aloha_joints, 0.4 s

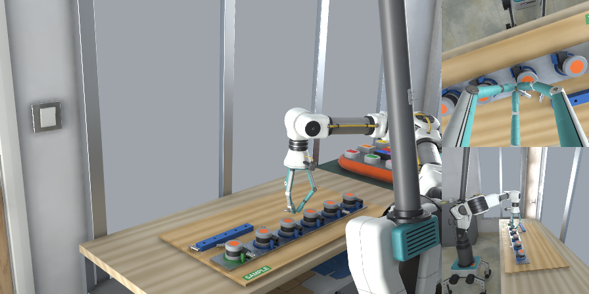R joints 130 50 -100 118 111 -92 19, 557 -191 99, -1 0 -100, 68 74 -1, 7, tips 0 -8 198, 9 5 199, -10 6 199. Torso joints 192. Base. Camera -499 914 742, 77 -58 -28, -60 -80 1
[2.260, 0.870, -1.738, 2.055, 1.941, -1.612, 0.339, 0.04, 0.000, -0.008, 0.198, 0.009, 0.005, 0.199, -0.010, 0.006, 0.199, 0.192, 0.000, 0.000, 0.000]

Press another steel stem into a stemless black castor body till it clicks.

[2.347, 1.143, -1.799, 2.209, 1.944, -1.683, 0.857, 0.00, 0.000, 0.001, 0.195, -0.007, -0.002, 0.193, 0.007, -0.001, 0.192, 0.192, 0.000, 0.000, 0.000]
